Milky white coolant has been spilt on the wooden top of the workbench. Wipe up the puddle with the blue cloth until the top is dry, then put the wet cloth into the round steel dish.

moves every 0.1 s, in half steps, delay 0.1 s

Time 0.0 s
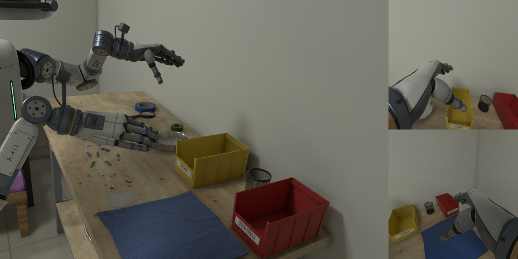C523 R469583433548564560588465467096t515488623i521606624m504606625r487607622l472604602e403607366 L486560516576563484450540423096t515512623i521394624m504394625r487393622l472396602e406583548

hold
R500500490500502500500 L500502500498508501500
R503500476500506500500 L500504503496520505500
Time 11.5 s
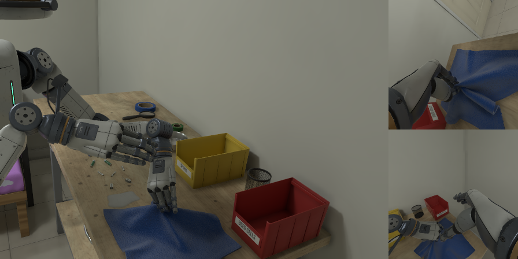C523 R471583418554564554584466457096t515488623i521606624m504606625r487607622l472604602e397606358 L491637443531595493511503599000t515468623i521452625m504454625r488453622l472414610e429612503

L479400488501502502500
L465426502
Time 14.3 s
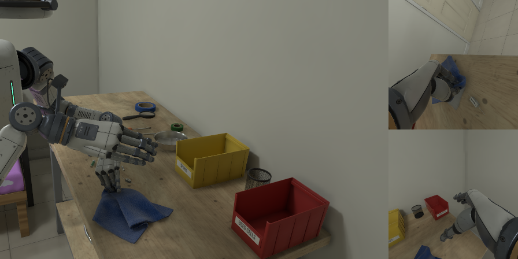C523 R471583418554564554584466457096t515488623i521606624m504606625r487607622l472604602e397606358 L446653481529596493513503599000t515468623i521452625m504454625r488453622l472414610e380607534

L483502529
L492502513
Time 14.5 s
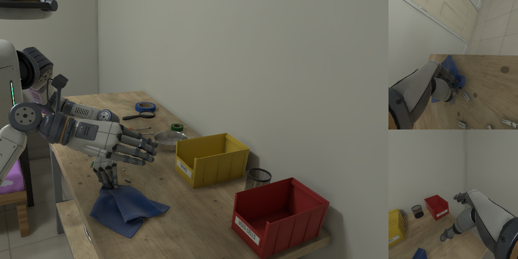C523 R471583418554564554584466457096t515488623i521606624m504606625r487607622l472604602e397606358 L443654485529595493513503599000t515468623i521452625m504454625r488453622l472414610e375604536

L500504503
L509504491
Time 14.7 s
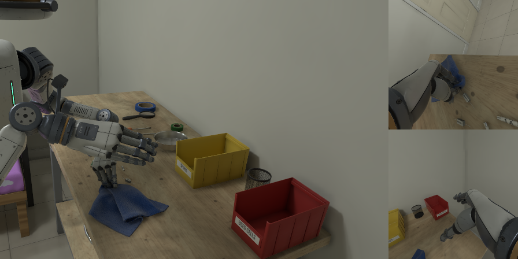C523 R471583418554564554584466457096t515488623i521606624m504606625r487607622l472604602e397606358 L443654486529596493513503599000t515468623i521452625m504454625r488453622l472414610e374603536

L519502482
L531502468
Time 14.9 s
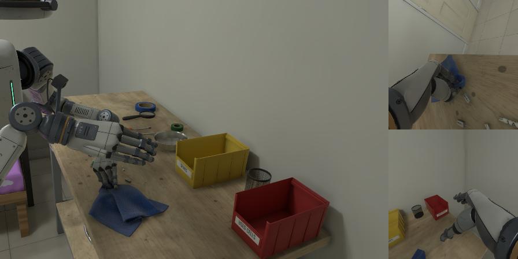C523 R471583418554564554584465457096t515488623i521606624m504606625r487607622l472604602e397606358 L444654485529596493513503599000t515468623i521452625m504454625r488453622l472414610e375604536

L536502465
L538502474
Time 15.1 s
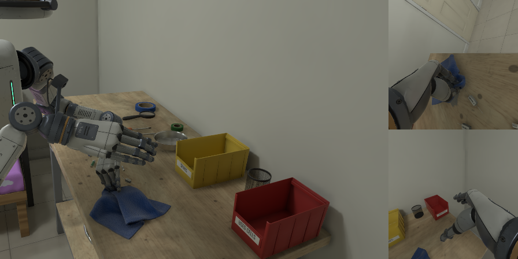C523 R471583418554564554584465457096t515488623i521606624m504606625r487607622l472604602e397606358 L448654480528596494513503599000t515468623i521452625m504454625r488453622l472414610e381607535

L531502488
L521502510
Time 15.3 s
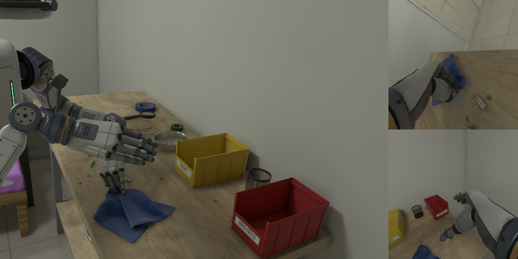C523 R471583418554564554584465457096t515488623i521606624m504606625r487607622l472604602e397606358 L452654479528596494513503599000t515468623i521452625m504454625r488453622l472414610e385608534

L510502528
L498504543
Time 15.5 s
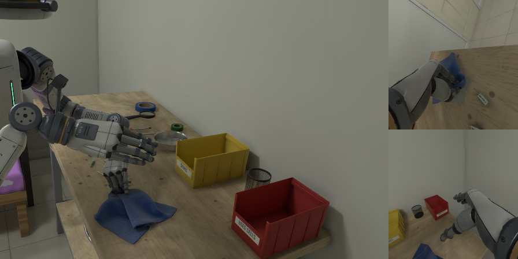C523 R471583418554564554584465457096t515488623i521606624m504606625r487607622l472604602e397606358 L453654480529596494513503599000t515468623i521452625m504454625r488453622l472414610e386608534

L489504544
L488502538
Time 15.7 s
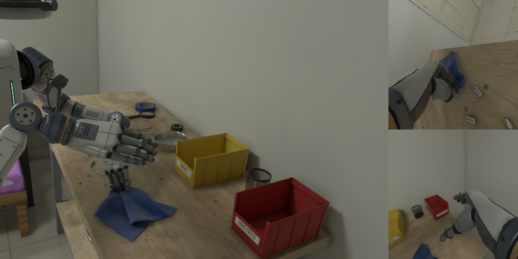C523 R471583418554564554584466457096t515488623i521606624m504606625r487607622l472604602e397606358 L452655485529596493513503599000t515468623i521452625m504454625r488453622l472414610e384606535

L493502522
L504504502
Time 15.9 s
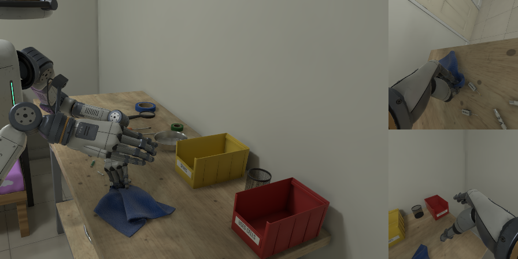C523 R471583418554564554584466457096t515488623i521606624m504606625r487607622l472604602e397606358 L451655489529596493513503599000t515468623i521452625m504454625r488453622l472414610e382605537

L517504486
L529504472
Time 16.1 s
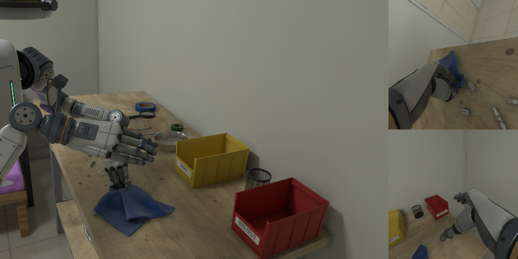C523 R471583418554564554584465457096t515488623i521606624m504606625r487607622l472604602e397606358 L452655488529596493513503599000t515468623i521452625m504454625r488453622l472414610e382605537

L536502468
L536502475
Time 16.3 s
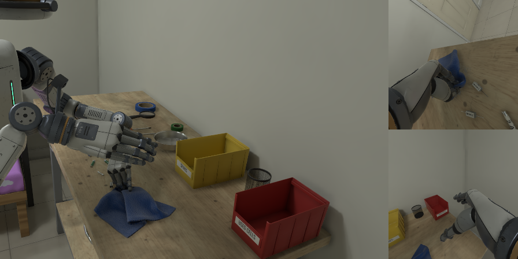C523 R471583418554564554584465457096t515488623i521606624m504606625r487607622l472604602e397606358 L455655485529596494513503599000t515468623i521452625m504454625r488453622l472414610e386606536

L529502489
L521502510
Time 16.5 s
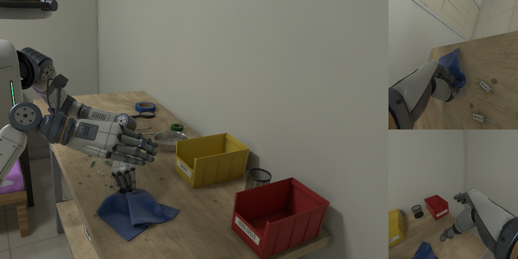C523 R471583418554564554584465457096t515488623i521606624m504606625r487607622l472604602e397606358 L459655483528596494513503599000t515468623i521452625m504454625r488453622l472414610e390607535

L510504528
L498504543
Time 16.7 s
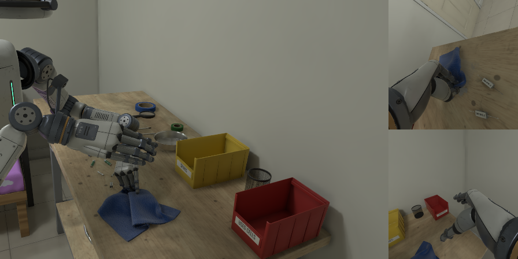C523 R471583418554564554584466457096t515488623i521606624m504606625r487607622l472604602e397606358 L461655485529596493513503599000t515468623i521452625m504454625r488453622l472414610e392607535

L491502546
L488504538
